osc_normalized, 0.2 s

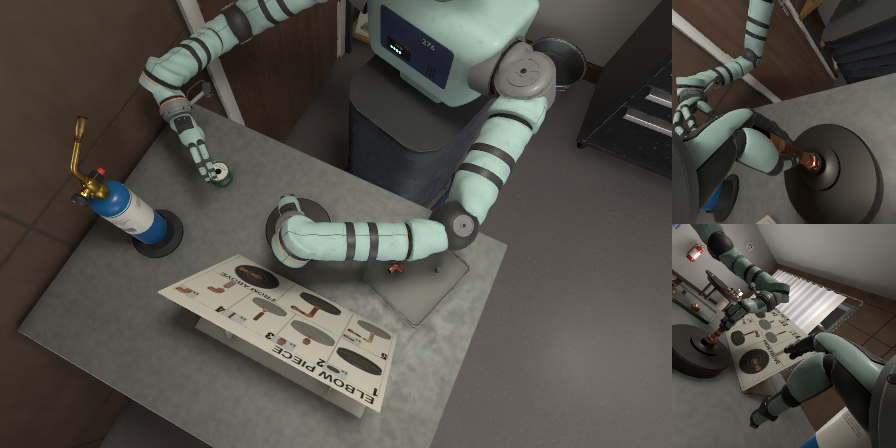R 576 -173 165, 22 53 -82, 33 75 57, 81, tips 13 -10 103, 18 89 104, 3 90 105. L 525 32 110, -4 -4 -100, 42 90 -5, 8, tips 13 -29 104, 17 -52 105, 3 -48 105. Base. Camera 689 314 979, -23 -22 -95, -68 74 -1

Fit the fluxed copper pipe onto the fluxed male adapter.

[0.000, 0.000, 0.000, 0.000, 0.000, 0.000, -1.00, 0.000, 0.000, 0.000, 0.000, 0.000, 0.000, 0.000, 0.000, 0.000, 0.003, -0.001, 0.039, 0.000, 0.000, 0.000, 1.00, 0.000, 0.000, 0.000, 0.000, 0.000, 0.000, 0.000, 0.000, 0.000, 0.000, 0.000, 0.000]
